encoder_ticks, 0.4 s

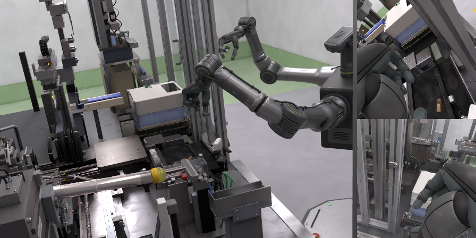R joints 87 19 84 72 -99 30, 642 26 288, -14 56 -82, 70 64 31, 20, tips 18 29 148, 18 81 149, 8 52 88, -12 48 79, -26 46 71. L joints 37 104 74 121 -93 -36, 478 661 209, 10 2 -99, -80 60 -7, 30, tips 19 -23 129, 19 -89 130, 7 -52 88, -12 -48 79, -25 -47 71. Torso joints 454. Camera -324 2022 760, 52 -78 -33, -85 -51 -13
3039,2266,3008,2866,925,2394,20,18,29,148,18,81,149,8,52,88,-12,48,79,-26,46,71,2464,3235,2889,3423,988,1633,30,19,-23,129,19,-89,130,7,-52,88,-12,-48,79,-25,-47,71,454

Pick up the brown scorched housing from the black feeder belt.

2976,2323,3091,3068,974,2401,19,18,29,149,18,82,149,7,52,89,-12,49,78,-26,46,71,2460,3127,2832,3394,996,1487,30,19,-23,129,19,-89,130,7,-52,89,-12,-48,78,-26,-47,71,455
